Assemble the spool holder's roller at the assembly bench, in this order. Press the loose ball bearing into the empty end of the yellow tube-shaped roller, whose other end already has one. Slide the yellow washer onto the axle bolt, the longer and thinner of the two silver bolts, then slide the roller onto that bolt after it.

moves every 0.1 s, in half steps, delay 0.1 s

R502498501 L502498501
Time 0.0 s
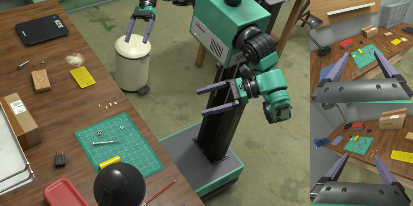C549 R503750546475551418424542549080e557757643 L556730454409541493493502600080e638767482

R502504501 L502504501
R502516501e500516500 L502516501e500516500
R502530501e497534501 L502532501e499534497
R500544500e500546500 L502544501e500544500
R500554500e510546498 L500552500e501548512
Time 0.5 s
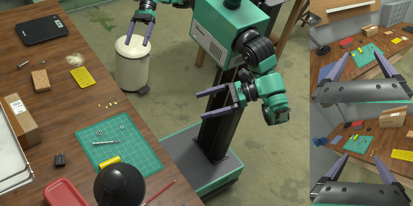C549 R503756546475551418424542549080e557763643 L556737453409541493493502600080e638774483

R501548503e507544499 L499548502e500546509
R501542503e503542499 L501542503e499544502
R502538501e497540501 L502538501e499540497
R500540500e500540500 L502540501e500540500
R500538500e498540499 L502538501e501538498
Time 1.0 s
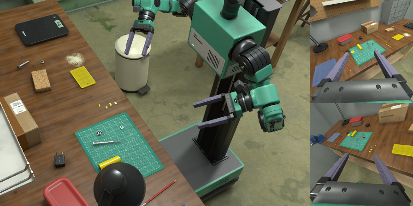C549 R503767546475551418424542549080e558772643 L556748453409541493493502600080e638783484

R501536503e497540501 L502536501e502538496
R501528503e490538502 L502528501e500536487
R502516501e490526502 L502514501e500522487
hold
hold
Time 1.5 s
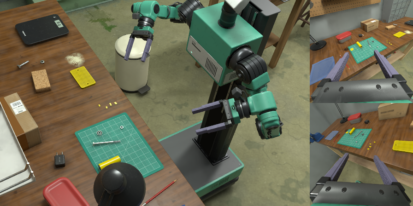C549 R503775546475551418424542549080e557782643 L556755453409541493493502600080e638792482

hold
hold
R491504496506500501500 L487508494502496496500
R480508490513498500493 L471518486504492491495
R463514484520498501500 L451528476505488485500
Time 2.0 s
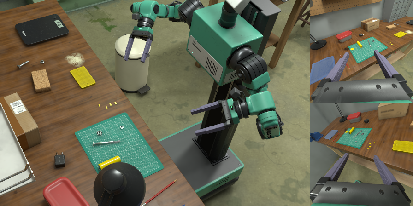C549 R501776545476555420423540550080e550779645 L553757452410544491490501600080e639791480

R454518480526498501487 L436538467507484481491
R450518476532498502500 L425544461509482478500
R450518476533498501495 L422546460510480476486
R451516483530498501500 L428544461509480478500
R454514489528500502500e450306467 L437538465507482481500e464438440
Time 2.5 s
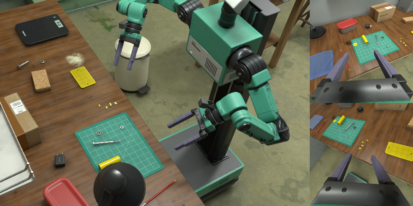C549 R488781539477575437422524557062e524745645 L533769442424562482474496597066e636775462

R457512488525500503495 L440536468509484482496e449446449
R460514481526498501500 L437538465509482482500e430460457
R455516478526498501495 L433542459508480479496e405486472
R453516477529498501500 L426544460509480478500e382504487
R456514481527496500500 L420544463510480476496
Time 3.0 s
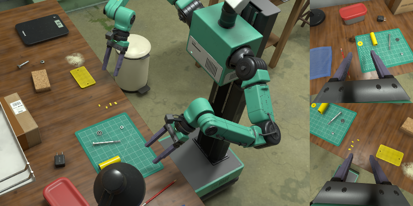C549 R477785535476587456421509561052e516717630 L518779433439576476459495591058e621768453

R467510486521496502500 L418544462510480476500
R479506492514498503500 L421544466509480478496
R492500498 L430544470506482478500
R501498503500500500497 L442542476504484482500
R503498504500500500497 L464538487503490490500
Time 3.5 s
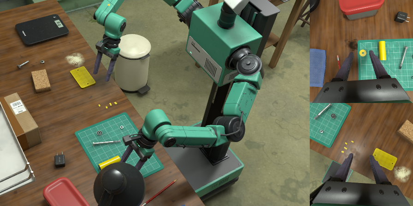C549 R470787532477592469420500560052e511711615 L496793422464590475442499581050e584762457

L484532497500496496500
L497520501
hold
hold
hold
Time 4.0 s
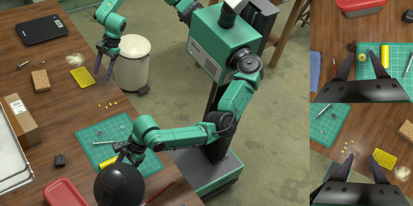C549 R470787532477592469420500560049e511710615 L494798421466591474440500580050e581762458

hold
hold
L502498501
hold
hold
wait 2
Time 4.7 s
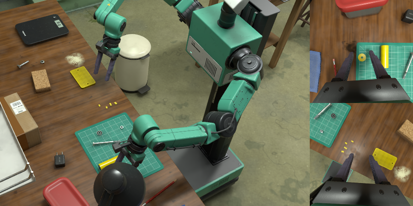C549 R470787532477592469420500560049e511710615 L494798421466591474440500580050e581762458

R504498502 L504496502
hold
R504496502
hold
hold
L503502504500500500495
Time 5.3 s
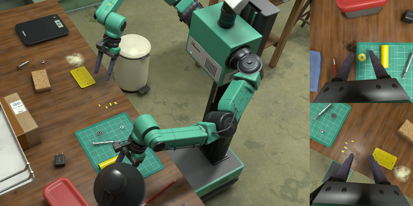C549 R470787532477592469420500560049e511710615 L494798421466591474440500580050e581762458

L506516505
L510530507500500500492
L510532507
L508528506
L505522503
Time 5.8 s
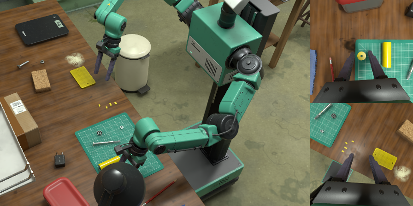C549 R470787532477592469420500560049e511710615 L495805422466591474440500580042e584766458

L504516502
hold
hold
hold
L502500501
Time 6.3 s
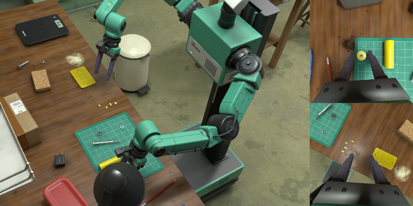C549 R470787532477592469420500560049e511710615 L496807422466591474440500580042e584767458

L502502501
hold
hold
hold
L504502502
L502504501
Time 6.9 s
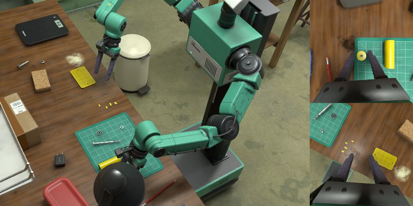C549 R470787532477592469420500560049e511710615 L496807422466591474440500580042e584767458

L502502501
hold
hold
hold
L502500501500500500460
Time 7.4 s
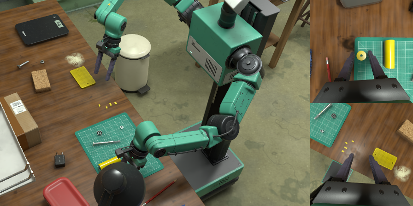C549 R470787532477592469420500560049e511710615 L496808422466590475440500580042e585767458

L502500501500500500460
L502500501500500500460
L502500501500500500460
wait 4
L502482501
L503462504
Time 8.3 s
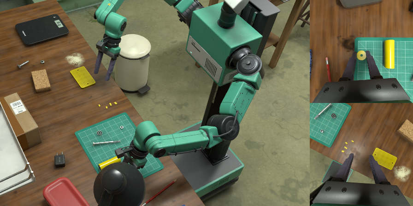C549 R470787532477592469420500560049e511710615 L496808423466590475440500580029e585767458

L501440516500502500500
L501430534500504500500e487486500
L500450564500510500500
L498478590500516500500
L497496603501518498500
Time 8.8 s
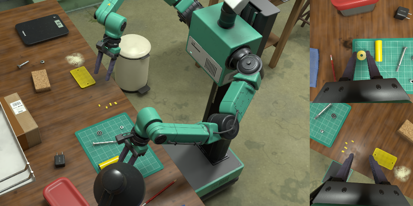C549 R470787532477592469420500560049e511710615 L495795430465590476443500583029e584765458

L496500605503518499500
L498502606503516499500
L497502607500518500500
L497502607500518500500
L498500606502518501500e482504514
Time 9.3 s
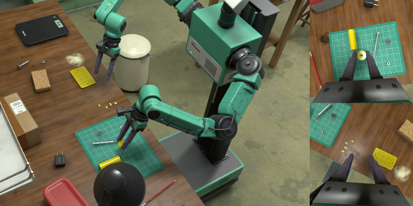C549 R470787532477592469420500560049e511710615 L494795460461590482459501591029e583770461

L498500604503518499500e480500515
L499500602501518498500
L499502602500516500500
L498506595502516501500e474496516
L499522571502512501500e487498509
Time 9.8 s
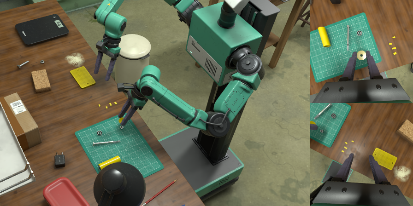C549 R470787532477592469420500560049e511710615 L493795488459590488474501596028e576770466

L500540540
L503548517502504501500
L503544504
L503532499500500500500
L503518499500500500513
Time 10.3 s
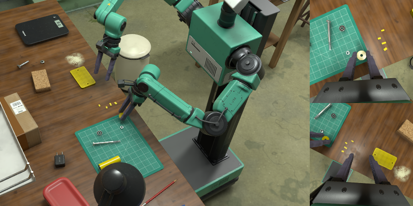C549 R470787532477592469420500560049e511710615 L493805496458591491479500598028e578773467

L502508501500500500500
hold
hold
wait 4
L502500496
hold
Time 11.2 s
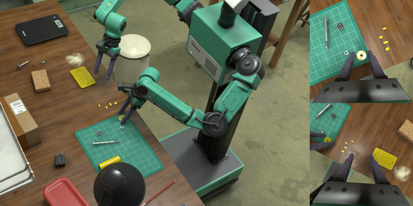C549 R470787532477592469420500560049e511710615 L493808496459591491478500598041e578774467

hold
hold
R504502515494500504500 L503482499
R505506531489502508500 L503462495500500500503
R509510555482502514500 L501442480499496502500
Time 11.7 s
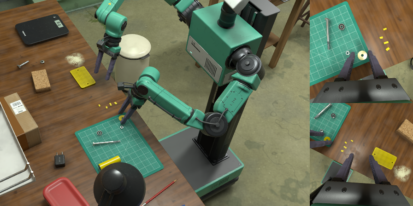C549 R470787534475591467420500560049e511711617 L493805495459591491478500598041e578774467

R511514568479500516500 L501436461499492502507
R513512555482500514500 L502456459499492502500
R509508536489500508500 L502480463500492500500
R506506525493500505500 L502494463500494500500
R506506521495500506500e524540534 L500496462499494502500
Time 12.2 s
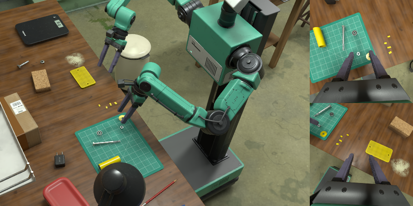C549 R472790547466581453420501560049e520725639 L493795486459590488472500596048e578768464

R508506524494500508500e531500524 L501494467499494502500
R508504529492500507500 L504494469499494502500
R508504524490502506500 L504492455499492502504
R509510509487502509500 L501488425499486502500
R511512487489500508500 L501486411499484502508
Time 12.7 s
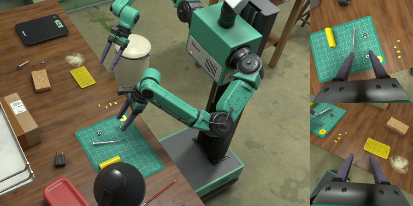C549 R474792553459573446420500560049e529724645 L492793472459590484464500593052e581766460

R509508464496498503500 L503488426499486502500
R504502455504498497500 L500490445498488504500
R498498459506502496500e464660491 L500492453498490504500
R497498461506504496500e468674469 L502492454499492502503
R498496441506502496500 L499496442499490502500
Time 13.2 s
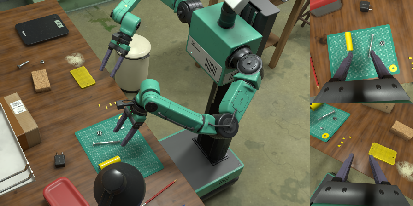C549 R474794543460574446420500560049e523743645 L492791458459589480455500589060e583764458

R501496416510500494500 L496500427499488502500
R502496401511498492500 L493512437499490502500
R502496394511498492500 L491524460499494502500
R503496397512500493500 L494520484
R502496399512500493500 L498506499
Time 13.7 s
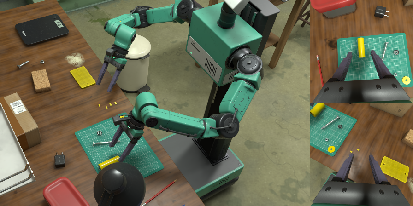C549 R473793517466582454420500560049e508772610 L490795443460588476448500586059e583763457

R502496399511500492500 L501498503
R502496399511500492500
R501496398511500492500
R499498397511500492500
R499500402508500493500
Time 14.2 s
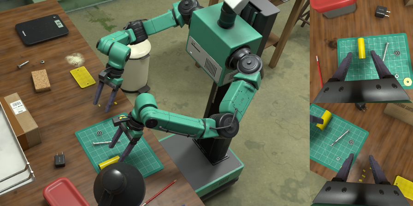C549 R473792492472589463420500560049e504767583 L490795443460588476448500586059e583763458

R499504411508500493500
R501516438504498495500
R502528468501500498500
R500524491498500499500
R499510502
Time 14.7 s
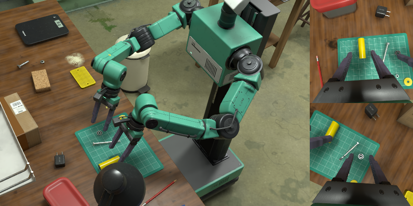C549 R473797474477592469420499559049e510757560 L490795443460588476448500586059e583763457

hold
R501500503
hold
hold
hold
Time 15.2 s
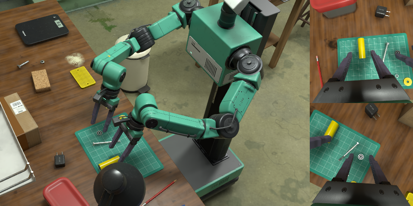C549 R472797475477592469419500559049e510757561 L490795443460588476448500586059e583763458

hold
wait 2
R500498504 L502496505
hold
hold
L501498503
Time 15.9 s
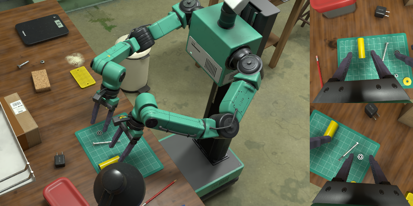C549 R472797475477592469419500559049e510757561 L490795444460588476448500586059e583763458

hold
R503502504500500500496 L497502501500500500494
R504514502 L489516495
R502526501500500500494 L482528491498500499488
R502536501 L481538489
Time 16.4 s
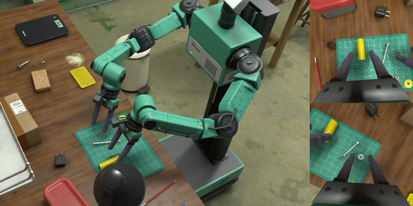C549 R472799475477592469419500559039e510758561 L488797443460588476448500586047e582763458

R502536501 L484540492
R501528503 L493538497
R501516503 L498528499
R503510504 L502514501
R503508504 L501502503
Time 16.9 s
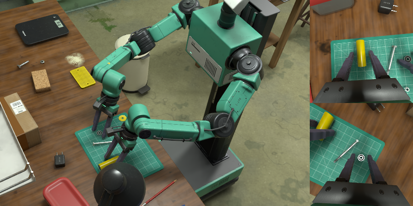C549 R472807474477592469419500559039e511761561 L485807441460588476448500586047e580766460

hold
hold
R501498503
R501494503
hold
hold
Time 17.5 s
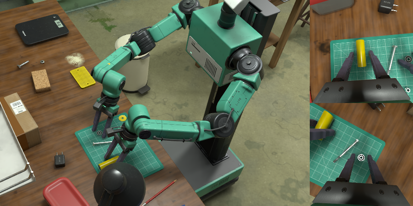C549 R472807474477592469419500559039e511761561 L485807441460588476448500586047e580766460

R503496504500500500461 L501496503500500500460
L501498503500500500460
L501498503500500500460
L504498502500500500460
hold
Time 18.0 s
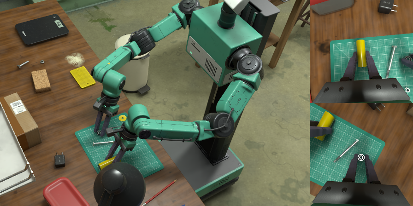C549 R472807475477592469419500559021e511761561 L485807441460588476448500586025e580766460

hold
L501498503
hold
hold
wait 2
R502478501 L501484503497502505500
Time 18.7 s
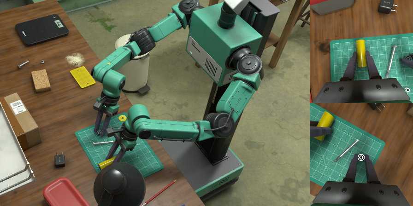C549 R472807475477592469419500559021e511761561 L485807441460588476448500586025e580766460

R505458503497498501500 L502470505496502509500e510508498
R517446506495488502500e492500512 L515460520495508511500
R526446510491478505500e489512523 L530460539495514511500
R533460514490470506500e488520534 L546464560497522507500
R538476514490466506500e491526538 L556472576498528504500
